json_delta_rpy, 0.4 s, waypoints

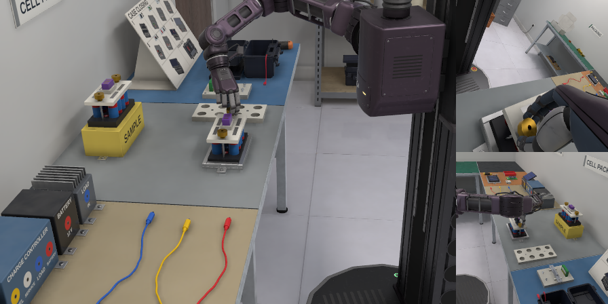R 430 -184 879, 0 -1 -100, -25 97 -1, 20, tips 12 20 104, 20 53 106, 5 53 106, -8 34 54, -18 33 49. Base. Camera 519 1373 1562, -4 -89 -46, -100 7 -5

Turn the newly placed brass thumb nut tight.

{"arm": {"position": {"x": 0.0, "y": -1.2, "z": 0.1}, "rotation": {"roll": 0.5, "pitch": -0.2, "yaw": -48.3}, "grip": 0.05, "thumb": {"thumb_x": 2.8, "thumb_y": 22.4, "thumb_z": -6.3}, "index": {"index_x": -1.8, "index_y": -11.7, "index_z": -4.4}, "middle": {"middle_x": -1.0, "middle_y": -12.6, "middle_z": -6.1}, "ring": {"ring_x": 0.0, "ring_y": 0.0, "ring_z": -3.3}, "little": {"little_x": 0.9, "little_y": 1.0, "little_z": -3.1}}}
